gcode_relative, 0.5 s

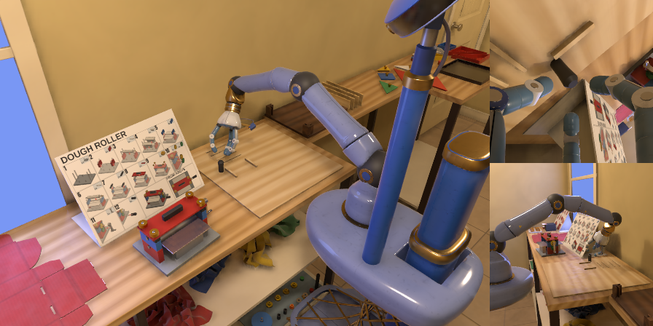R 596 157 85, -29 54 -79, -37 70 61, 44, tips 0 -30 146, 26 15 146, -26 15 147. Base. Camera -396 905 909, 62 -53 -58, -66 -75 -1

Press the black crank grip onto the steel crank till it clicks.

G91 G1 X-6.6 Y14.7 Z-21.1 A0.0 B0.0 C0.0 S44.2
